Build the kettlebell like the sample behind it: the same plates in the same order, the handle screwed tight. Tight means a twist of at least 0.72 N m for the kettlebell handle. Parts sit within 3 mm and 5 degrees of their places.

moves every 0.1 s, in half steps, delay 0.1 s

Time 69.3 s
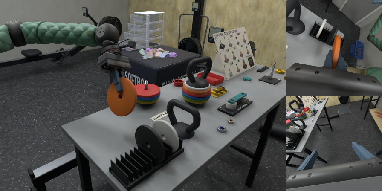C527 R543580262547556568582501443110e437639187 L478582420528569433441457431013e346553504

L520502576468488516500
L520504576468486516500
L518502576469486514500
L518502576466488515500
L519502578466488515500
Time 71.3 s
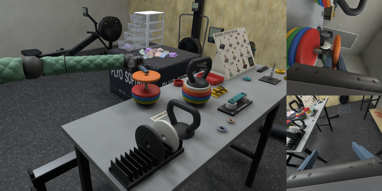C527 R543580262547556568582501443110e437639187 L500596493544501410500400498013e357589497

hold
hold
hold
L496498499494500498500
L496508499493500497500e520514488
L496516499493500497500
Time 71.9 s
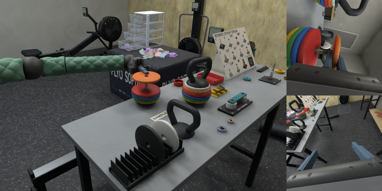C527 R543580262547556568582501443110e437639187 L500598493544500410500400500013e357590497

L496518499
L496518499
L498514499498500499517
L498504499
hold
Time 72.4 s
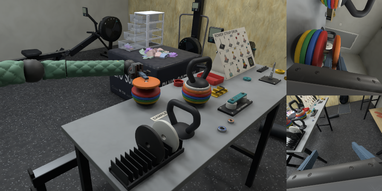C527 R543579262547556568582501443110e437639187 L500604493544500410500400500031e358592496

hold
hold
hold
L496494500502500501500
L496496500509500504500
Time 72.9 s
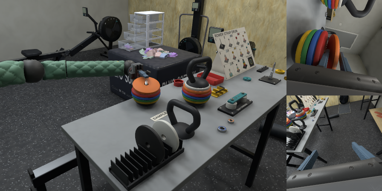C527 R543580262547556568582501443110e437639187 L500605493544500410500400500031e358592496

L495496502518500509500
L493496506525500514500
L489496511528500515500
L486496520528500515500
L476498540528500515500
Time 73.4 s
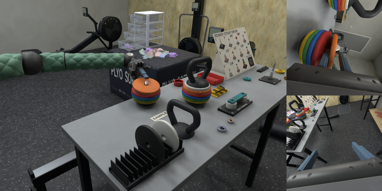C527 R543580261547556568582501443110e437639187 L499605494542526413512404476030e356581499

L470498555529500513500
L466486560530502511500
L468470556529504507500e513444501
L477446538527510496500e516442498
L489434513525516486500
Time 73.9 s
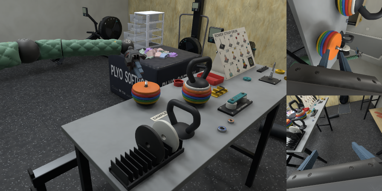C527 R543579262547556568582501443110e437639187 L492599508538551422515414451030e354566502

L495438490524520483500
L500448472522522481500
L504466446522520481500
L507484421522520481500
L508494407522520483500
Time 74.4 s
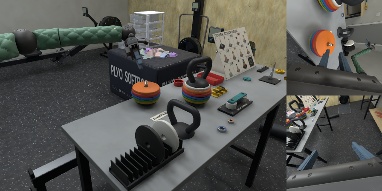C527 R543580262547556568582501443110e437639187 L493588497533561428490427433030e353558502

L510502401522520483497
L511506399520518482500
L511506399520518482500e513494494
L511504399522518483500
L512502397522518483500
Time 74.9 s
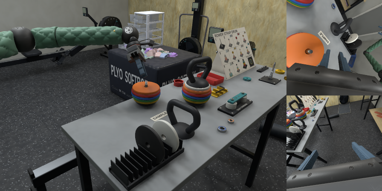C527 R543579262547556568582501443110e437639187 L497590469531570436466445423027e353555502

L513504400520520482500
L513504400520520482500
L512504402519518484500
L511504399522518483497e537482482
L512504397522518483500e545482479
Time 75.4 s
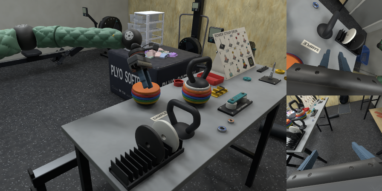C527 R543580262547556568582501443110e437639187 L501593441533577445445468423027e359552499

L513502400520518482500e548482476
L513504400520520482500
L511504404521518485500
L510502414518516486500
L508500430514514486500
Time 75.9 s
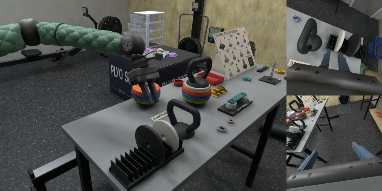C527 R543580262547556568582501443110e437639187 L505594417536581454430491430024e368546494

L503500452510510491500
L501498475506504496500
L500498489
L498498495501502498500
hold
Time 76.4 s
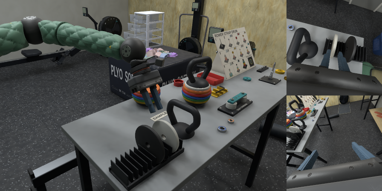C527 R543580262547556568582501443110e437639187 L506595407538582457425500434024e374544490

hold
hold
L502508494
L509520487
L516534480
L518542475500498500500
